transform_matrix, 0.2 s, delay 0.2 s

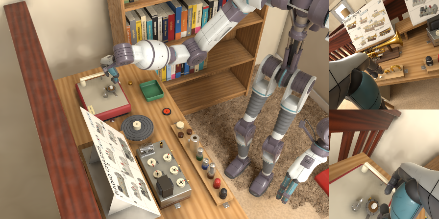R 590 -613 150, 0 0 -100, -18 -98 0, 13, tips 24 34 133, 26 82 135, 8 54 93. L 556 356 213, 0 0 -100, -100 0 0, 119, tips 21 14 152, 30 -130 154, 6 -130 154. Base. Camera 1369 478 1404, -48 -45 -75, -68 73 0
right matrix: 0.984 -0.179 0.004 0.590 -0.179 -0.984 -0.004 -0.613 0.005 0.003 -1.000 0.150; gripper: 0.013; thumb: 0.024 0.034 0.133; index: 0.026 0.082 0.135; middle: 0.008 0.054 0.093
left matrix: 0.000 -1.000 0.003 0.556 -1.000 0.000 0.003 0.356 -0.003 -0.003 -1.000 0.213; gripper: 0.119; thumb: 0.021 0.014 0.152; index: 0.030 -0.130 0.154; middle: 0.006 -0.130 0.154
base: 0.000 0.000 0.000

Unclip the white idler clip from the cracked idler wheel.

right matrix: 0.976 -0.218 0.000 0.589 -0.218 -0.976 -0.006 -0.617 0.001 0.006 -1.000 0.133; gripper: 0.008; thumb: 0.024 0.038 0.132; index: 0.026 0.077 0.134; middle: 0.008 0.054 0.089
left matrix: 0.000 -1.000 0.002 0.556 -1.000 0.000 0.003 0.356 -0.003 -0.002 -1.000 0.212
